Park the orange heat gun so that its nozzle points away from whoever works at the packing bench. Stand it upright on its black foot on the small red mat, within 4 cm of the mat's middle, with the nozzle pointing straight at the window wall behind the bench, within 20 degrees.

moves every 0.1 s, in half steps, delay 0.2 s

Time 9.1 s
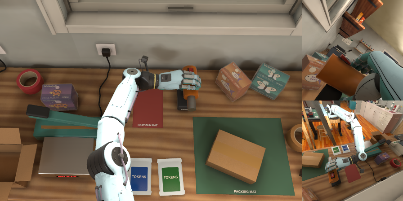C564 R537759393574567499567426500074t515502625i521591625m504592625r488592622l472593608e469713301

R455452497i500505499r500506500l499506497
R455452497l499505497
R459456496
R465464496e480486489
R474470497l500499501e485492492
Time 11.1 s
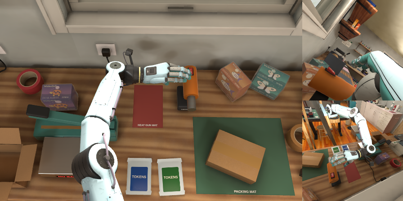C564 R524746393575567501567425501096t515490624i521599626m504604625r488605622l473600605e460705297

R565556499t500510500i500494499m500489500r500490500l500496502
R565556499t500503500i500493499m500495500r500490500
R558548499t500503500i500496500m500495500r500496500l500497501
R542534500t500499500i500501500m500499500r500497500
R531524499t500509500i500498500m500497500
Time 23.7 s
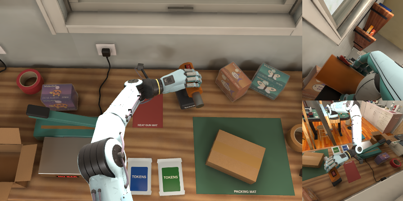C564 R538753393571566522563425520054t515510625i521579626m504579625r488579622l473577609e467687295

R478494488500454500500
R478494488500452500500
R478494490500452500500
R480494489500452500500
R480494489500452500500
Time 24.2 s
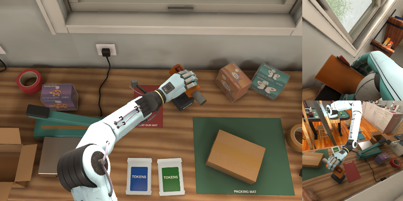C564 R532753392559567545552425541054t515510625i521579626m504579625r488579622l473577609e458679288

R480494489500452500500
R479494492501452502500
R477494494502452501500
R479494494502450501500
R479492494502450499500
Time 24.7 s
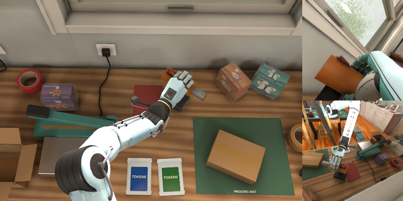C564 R527753391541567562535426557054t515510625i521579626m504579625r488579622l473577609e461672286

R479492494501450502500
R479492494501450502500
R480492496501450502500
R480492496502452499500
R480492496502452499500
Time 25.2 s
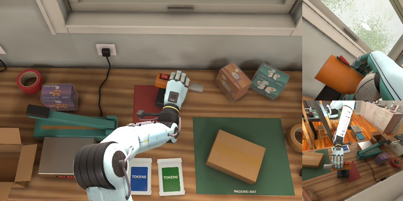C564 R522754391516567572513426566054t515510625i521579626m504579625r488579622l473576609e473667288

R480492496502452501500
R482490497502450501500
R483490499502450501500
R483490499502450499500
R481492499502450499500
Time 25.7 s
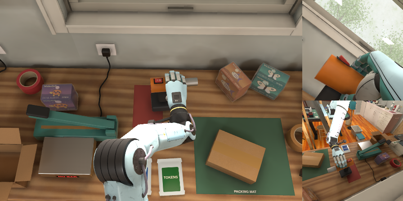C564 R516754390490567574490426566054t515510625i521579626m504579625r488579622l473576609e484668291

R481490499502452501500
R481490499502452501500
R481492499502452501500t502542489i500482496r499496500l500499500
R481492499502450501500
R481494499501450502500
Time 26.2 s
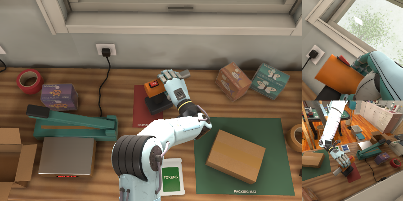C564 R511754390465567566468426558054t515510625i521579626m504579625r488579622l473576609e493673295

R481496499500452500500
R481498499500452500500
R479500498500452500500
R479500500501452502500
R479502500501452502500
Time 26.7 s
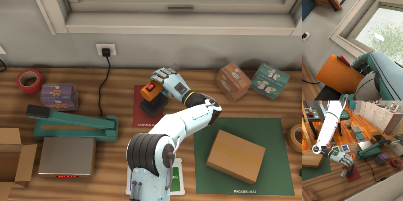C564 R506754390445567550449426543054t515510625i521579625m504579625r487579622l473577609e501682299

R479502500502452501500
R479504500502452501500
R479506500501454502500
R482506501500458500500
R484504501500464500500
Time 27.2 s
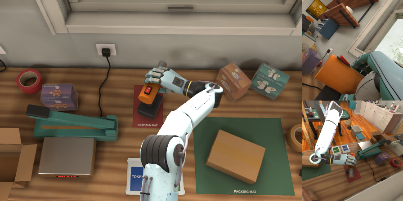C564 R500756389430566527437425522054t515510625i521579625m504579625r487579622l473577609e509697303

R487500500500474500500r501495499
R491500498501482502500
R495502497
R499504498
R501502498
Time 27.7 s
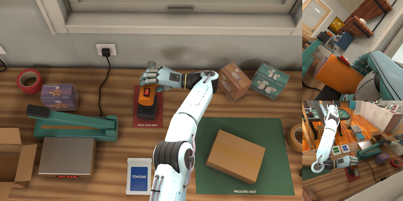C564 R496758389426567509434425506054t515510625i521579625m504579625r487579622l473577609e517714304

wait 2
R501502496t502537492i499483497m500491498r500496499
Rt501517498i500492499m500496499r500498500l500499500
Rt500499500i501500500m500499500r501500500l500501500
Ri501500500m501500500r500501500
Rt500499500i500501500m500501500l500501500
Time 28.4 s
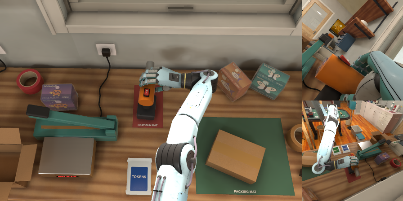C564 R496759389425566508434425505055t515510625i521580625m504580626r487580622l472577609e519717304

R501502498r500501500l500501500
Rt501499500i500501500m500501500r500502500l500502500
Rt501495500i500505500m500505500r500505500l500506500
Ri500507500m500508500r500508500l500511500
Rt500498500i500507500m500507499r500506500l500509500
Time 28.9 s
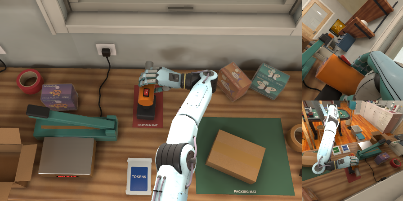C564 R496759389425566508434425505060t515508625i521583625m504583626r487583622l472579609e519717304

Rt500499500i500505500m500505499r500504500l500506500
R507490496t500497500i500505500m500505500r500505500l500505499
R515482495t500494500i500507500m500507500r500508500l500507498
R529468493500502500500t500491500i500508500m500509500r500510500l500508497
R541456492500506500500t500490500m500510500r500511500l500508496
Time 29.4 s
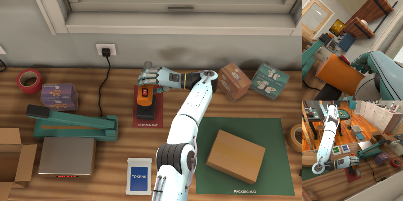C564 R497759389425566508434425505076t515502625i521593625m504593625r487593622l472593608e519717304

R551440491500512500500t500492499i500507499l500507497
R557426489500518500500i500504499m500503500r500503500
R555418489500522500500
R553416488500526500500
R543426489500526500500
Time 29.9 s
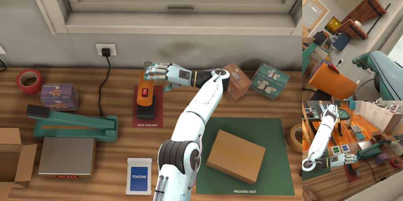C564 R506748388426566513435425510096t515491624i521603625m504604625r487604622l472602603e520708303

R533438490500524500500
R519460492499516498500
hold
R503492497
hold
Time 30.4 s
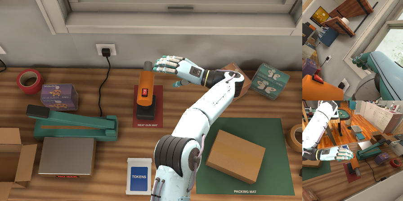C564 R514735387429566525437425521096t515490624i521603624m504604625r487604622l472603603e517689300

hold
hold
hold
hold
hold
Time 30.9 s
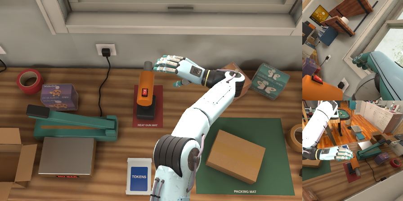C564 R514735387430567525437425521096t515490624i521603624m504604625r487604622l472603603e517688299

hold
hold
hold
hold
hold
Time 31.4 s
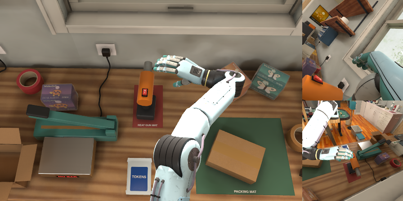C564 R514735387430567525437425521096t515490624i521603624m504604625r487604622l472603603e517688299

done
